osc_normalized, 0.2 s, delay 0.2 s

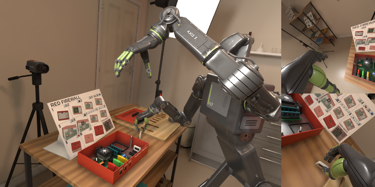R 410 -270 58, -2 0 -100, 94 -35 -2, 19, tips 15 30 124, 24 63 125, 6 64 125, -10 40 66, -21 39 60. L 578 120 478, 0 0 -100, -100 0 0, 96, tips 15 12 123, 21 -106 124, 4 -106 125, -13 -107 122, -28 -104 102. Base. Camera 708 723 568, -25 -93 -25, -97 23 11

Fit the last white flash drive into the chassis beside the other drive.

[0.002, 0.003, -0.034, 0.001, 0.005, -0.001, 0.61, 0.000, 0.000, 0.000, 0.000, 0.000, 0.000, 0.000, 0.000, 0.000, 0.000, 0.000, 0.000, 0.000, 0.000, 0.000, 0.000, 0.000, 0.000, 0.000, 0.000, 0.000, -1.00, 0.000, 0.000, 0.000, 0.000, 0.000, 0.000, 0.000, 0.000, 0.000, 0.000, 0.000, 0.000, 0.000, 0.000, 0.000, 0.000, 0.000, 0.000]
